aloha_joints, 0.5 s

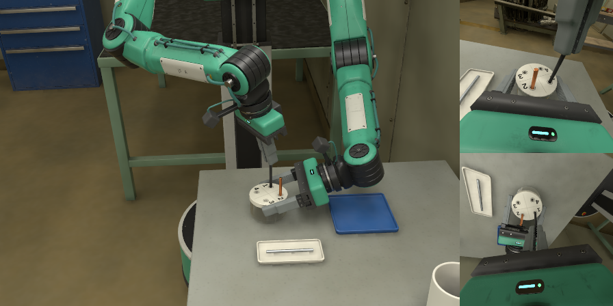R joints 57 5 -59 63 63 -91 108, 657 33 127, -13 21 -97, -87 -50 0, 5. L joints 35 3 -13 45 82 -79 83, 680 25 41, 1 -94 -34, -100 -1 0, 79. Torso joints 805. Camera 1538 -22 668, -86 -3 -51, 0 100 -5
[0.616, 0.048, -0.231, 0.794, 1.423, -1.381, 1.441, 0.72, 1.003, 0.091, -1.038, 1.097, 1.093, -1.596, 1.878, 0.04, 0.805]

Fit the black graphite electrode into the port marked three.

[0.617, 0.048, -0.231, 0.793, 1.423, -1.381, 1.441, 0.65, 1.046, 0.079, -1.016, 1.056, 1.109, -1.627, 1.853, 0.00, 0.805]
